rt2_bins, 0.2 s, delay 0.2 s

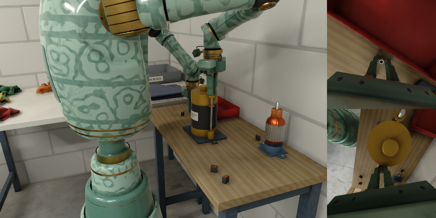R 373 -67 979, 0 -1 -100, 88 48 -1, 12. L 431 223 797, -1 0 -100, 32 -95 0, 23. Base. Camera -77 -857 1243, 29 89 -34, 94 -33 -4

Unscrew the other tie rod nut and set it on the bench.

0 128 128 128 128 128 128 255 119 131 153 128 128 119 201 128 128 128
